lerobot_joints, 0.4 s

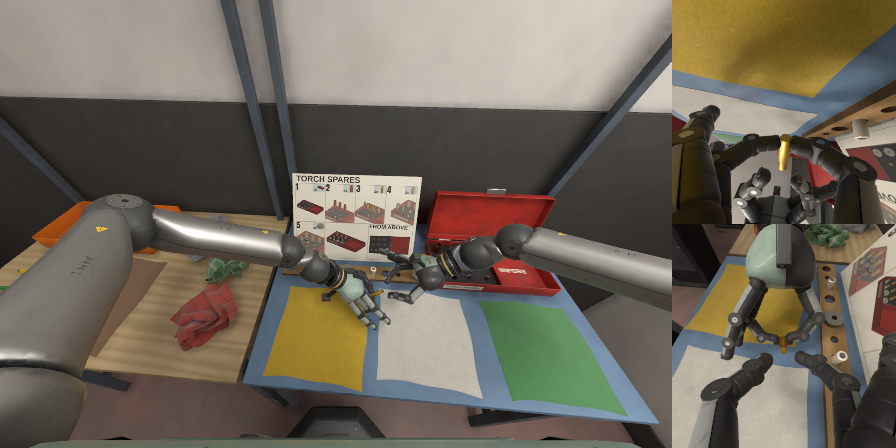R joints 74 67 -97 111 -39 23 129, 454 -157 98, -1 75 -66, 99 8 8, 24, tips 0 -22 145, 23 103 129, 0 20 147, -23 103 129. L joints 84 24 -117 105 -18 -3 -13, 450 -112 50, 2 -70 -71, 100 7 -3, 8, tips 0 15 129, 23 -78 145, 0 -10 131, -23 -78 145. Torso joints 790. Base. Head 0 45. Camera 136 -2 669, 70 0 -71, 0 -100 0
{"right_j1.pos": 74.4, "right_j2.pos": 67.0, "right_j3.pos": -96.7, "right_j4.pos": 111.3, "right_j5.pos": -39.1, "right_j6.pos": 23.1, "right_j7.pos": 129.1, "right_grip.pos": 19, "right_thumb_x.pos": 0.0, "right_thumb_y.pos": -21.8, "right_thumb_z.pos": 145.1, "right_index_x.pos": 23.0, "right_index_y.pos": 102.6, "right_index_z.pos": 128.9, "right_middle_x.pos": 0.0, "right_middle_y.pos": 19.9, "right_middle_z.pos": 146.5, "right_ring_x.pos": -23.0, "right_ring_y.pos": 102.6, "right_ring_z.pos": 129.2, "left_j1.pos": 83.6, "left_j2.pos": 24.3, "left_j3.pos": -117.1, "left_j4.pos": 105.2, "left_j5.pos": -18.3, "left_j6.pos": -3.2, "left_j7.pos": -13.2, "left_grip.pos": 6, "left_thumb_x.pos": 0.0, "left_thumb_y.pos": 14.8, "left_thumb_z.pos": 129.1, "left_index_x.pos": 23.0, "left_index_y.pos": -78.0, "left_index_z.pos": 144.7, "left_middle_x.pos": 0.0, "left_middle_y.pos": -10.4, "left_middle_z.pos": 131.0, "left_ring_x.pos": -23.0, "left_ring_y.pos": -78.3, "left_ring_z.pos": 145.3, "t1.pos": 790.1, "forward.pos": 0.0, "left.pos": 0.0, "turn_left.pos": 0.0, "pan.pos": 0.0, "tilt.pos": 45.0}

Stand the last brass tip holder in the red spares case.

{"right_j1.pos": 73.2, "right_j2.pos": 66.3, "right_j3.pos": -96.7, "right_j4.pos": 113.0, "right_j5.pos": -37.6, "right_j6.pos": 18.6, "right_j7.pos": 130.3, "right_grip.pos": 19, "right_thumb_x.pos": 0.0, "right_thumb_y.pos": -22.1, "right_thumb_z.pos": 145.2, "right_index_x.pos": 23.0, "right_index_y.pos": 102.9, "right_index_z.pos": 128.7, "right_middle_x.pos": 0.0, "right_middle_y.pos": 20.1, "right_middle_z.pos": 146.6, "right_ring_x.pos": -23.0, "right_ring_y.pos": 102.7, "right_ring_z.pos": 129.2, "left_j1.pos": 83.6, "left_j2.pos": 24.3, "left_j3.pos": -117.1, "left_j4.pos": 105.1, "left_j5.pos": -18.3, "left_j6.pos": -3.2, "left_j7.pos": -13.2, "left_grip.pos": 0, "left_thumb_x.pos": 0.0, "left_thumb_y.pos": 10.2, "left_thumb_z.pos": 127.0, "left_index_x.pos": 23.0, "left_index_y.pos": -78.6, "left_index_z.pos": 144.3, "left_middle_x.pos": 0.0, "left_middle_y.pos": -4.0, "left_middle_z.pos": 127.4, "left_ring_x.pos": -23.0, "left_ring_y.pos": -78.1, "left_ring_z.pos": 145.4, "t1.pos": 790.1, "forward.pos": 0.0, "left.pos": 0.0, "turn_left.pos": 0.0, "pan.pos": 0.0, "tilt.pos": 45.0}
